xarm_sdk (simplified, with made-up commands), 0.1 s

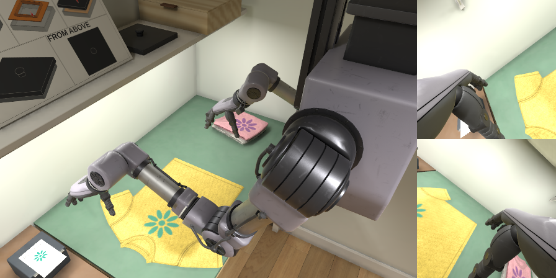R 431 -247 244, 0 0 -100, 100 0 0, 96, tips 15 -12 123, 26 105 124, 5 106 125, -16 106 122, -40 102 103. L 589 209 197, 0 0 -100, -100 0 0, 96, tips 15 12 123, 26 -105 124, 5 -106 125, -16 -106 122, -40 -102 103. Base. Camera -21 597 938, 41 -68 -61, -85 -52 1
right.set_servo_cartesian([431.0, -246.6, 243.9, 179.9, 0.0, 90.0])
right.set_gripper_position(850)
right.move_thumb(15.0, -12.0, 123.1)
right.move_index(25.9, 105.4, 124.4)
right.move_middle(5.0, 106.3, 125.3)
right.move_ring(-16.1, 106.2, 121.7)
right.move_little(-39.7, 102.0, 103.2)
left.set_servo_cartesian([589.2, 208.8, 197.1, -179.9, 0.0, -90.0])
left.set_gripper_position(850)
left.move_thumb(15.0, 11.9, 123.1)
left.move_index(25.9, -105.4, 124.4)
left.move_middle(5.0, -106.2, 125.3)
left.move_ring(-16.1, -106.4, 121.7)
left.move_little(-39.7, -102.0, 103.2)
base.move(0.0, 0.0, 0.0)

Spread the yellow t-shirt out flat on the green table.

right.set_servo_cartesian([428.9, -247.3, 243.3, 180.0, 0.0, 90.0])
left.set_servo_cartesian([587.0, 208.1, 195.8, -180.0, 0.0, -90.0])
base.move(-34.9, -18.3, 0.0)
